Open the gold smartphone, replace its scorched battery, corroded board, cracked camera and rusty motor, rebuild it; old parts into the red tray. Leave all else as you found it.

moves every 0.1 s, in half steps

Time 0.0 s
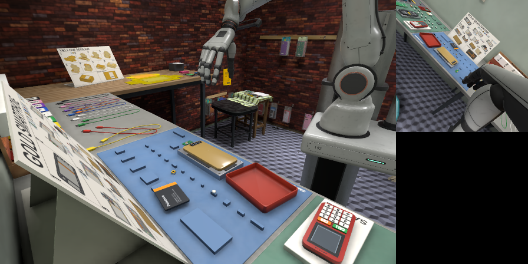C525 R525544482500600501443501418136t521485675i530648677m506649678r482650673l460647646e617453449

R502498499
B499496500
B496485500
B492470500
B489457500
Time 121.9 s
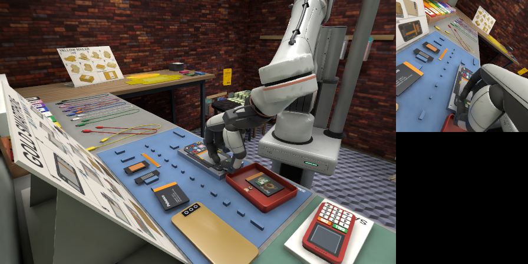C525 R513583376497600503447495585002t524549655i525583657m509563592r486560581l468558574e583484433

R517482501501500502500m500500508r500499505l501498504
R520484501m500501507
Rm500501505r500500503l501498504
Rr500500503l501498504
R500498503m499500503l501499504
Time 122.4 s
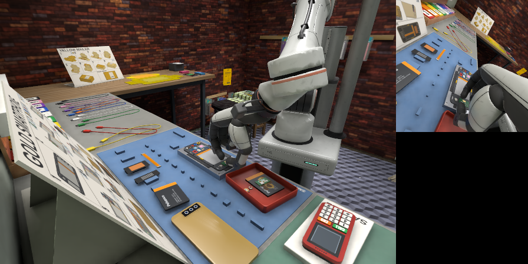C525 R516581376496600504447494584003t524549655i525584657m509563600r486558587l469555580e585483435

Rm499500503r500500503
R494502502497498497500m500500503r500500503l501500502
R483510502493494495500r500500503l500501502
R481510503492492494500m500499502
R491506502r500499502l500501501
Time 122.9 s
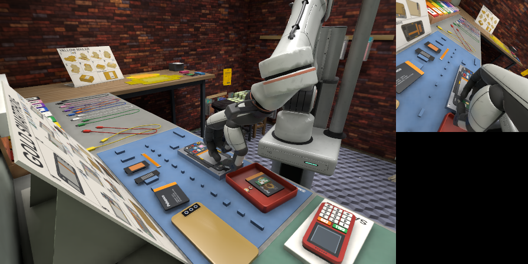C525 R514582375499600501444499583003t524549655i526584657m509562604r486558592l469555584e584483436

R500504503
R501508502
R498506504
R497502508
R494500511
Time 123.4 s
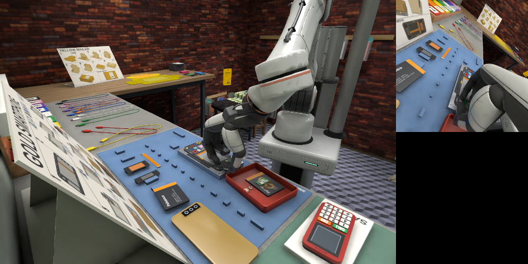C525 R513584376500600500443500582002t524549655i526584657m509562605r486557593l469556584e584483436

R492498512
R495498510
Rt500501500
R501496502
R503492497
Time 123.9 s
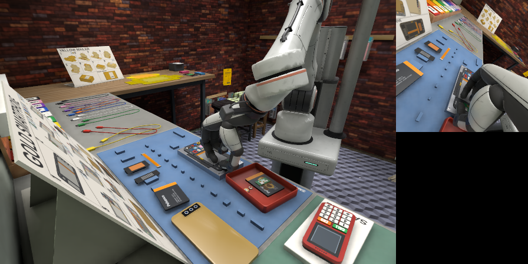C525 R512584377500600500443500582003t524548655i526584657m509562605r486557593l469556584e584483437

R501490502t500502499
R495494512
R493498517
R496504511
R498506504
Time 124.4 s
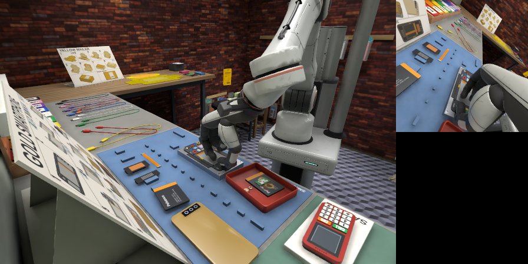C525 R511583379500600500443500582001t524550654i526584657m509562605r486557593l469556584e584482438

R498504504
R500502503
R500500500
R502500499t500499501
R503502500
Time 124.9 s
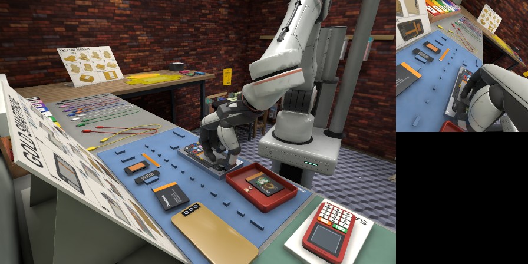C525 R511584379500600500443500582001t524550654i526584657m509562605r486557593l469556584e584482438

hold
R501502504
R501504504
hold
R500508503
R500516503t499498501
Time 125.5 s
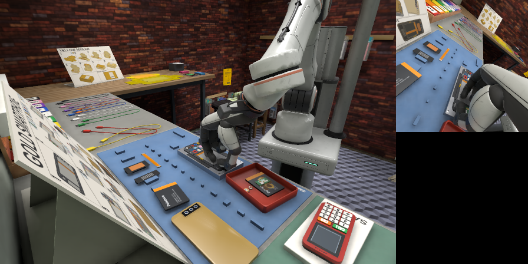C525 R511584379499600499443500582001t524551653i526584657m509562605r486557593l469556584e584482438

R500518503
R501514504t500498503
R501508504
R501500504t500497504
R501498504t500497504
Rt500497504
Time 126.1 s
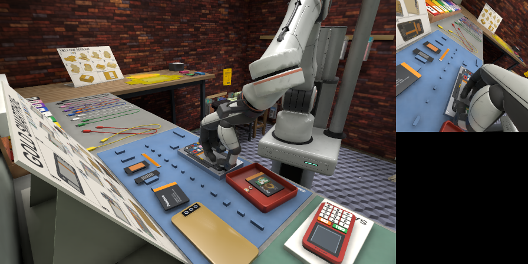C525 R511584379499600500443500582002t524550655i526584657m509562605r486557593l469556584e584482438

hold
hold
hold
R501496502
R504488499t500497501
R521484487504504505500
